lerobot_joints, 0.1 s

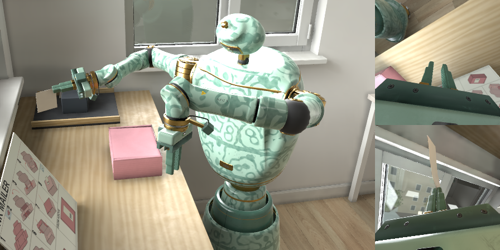R joints 114 115 -105 130 17 -50 63, 460 -581 218, 88 -45 -13, 32 78 -53, 0. L joints 121 20 -93 79 142 -116 20, 566 88 211, 7 -1 -100, 97 21 7, 20. Torso joints 241. Base. Camera 1326 734 839, -70 -55 -45, -63 77 4
{"right_j1.pos": 114.0, "right_j2.pos": 115.4, "right_j3.pos": -105.1, "right_j4.pos": 130.2, "right_j5.pos": 17.2, "right_j6.pos": -50.3, "right_j7.pos": 63.0, "right_grip.pos": 0, "left_j1.pos": 121.3, "left_j2.pos": 20.1, "left_j3.pos": -93.1, "left_j4.pos": 79.2, "left_j5.pos": 142.0, "left_j6.pos": -115.5, "left_j7.pos": 20.0, "left_grip.pos": 18, "t1.pos": 241.1, "forward.pos": 0.0, "left.pos": 0.0, "turn_left.pos": 0.0}

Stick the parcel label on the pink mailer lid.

{"right_j1.pos": 114.2, "right_j2.pos": 112.1, "right_j3.pos": -105.6, "right_j4.pos": 129.0, "right_j5.pos": 17.1, "right_j6.pos": -50.8, "right_j7.pos": 64.1, "right_grip.pos": 0, "left_j1.pos": 121.2, "left_j2.pos": 20.0, "left_j3.pos": -93.1, "left_j4.pos": 79.1, "left_j5.pos": 142.0, "left_j6.pos": -115.6, "left_j7.pos": 20.0, "left_grip.pos": 18, "t1.pos": 241.0, "forward.pos": -2.7, "left.pos": 1.9, "turn_left.pos": -1.2}
